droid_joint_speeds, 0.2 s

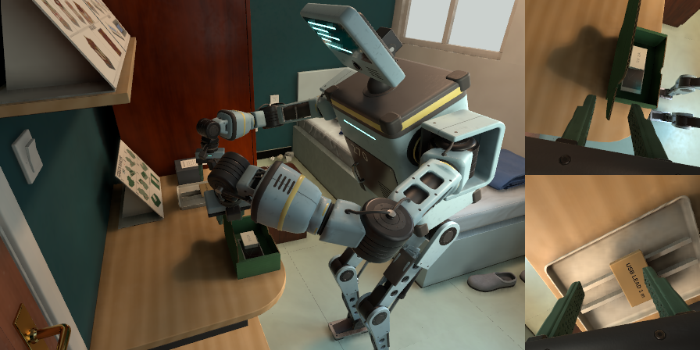R joints 84 50 -54 82 70 -94 -51, 567 -379 864, 4 4 -100, 97 -25 3, 71. L joints 106 30 -66 74 101 -88 -47, 595 118 1016, -4 -49 -87, -100 3 3, 40. Torso joints 420. Base. Camera 709 795 1517, -25 -84 -49, -95 31 -3

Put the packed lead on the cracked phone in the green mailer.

[0.26, -0.19, -0.14, -0.79, -0.06, -0.07, -1.17, 0.35, 0.00, 0.00, 0.00, -0.01, 0.00, 0.00, 0.00, 0.64, 0.000, 0.000, 0.000, 0.00]
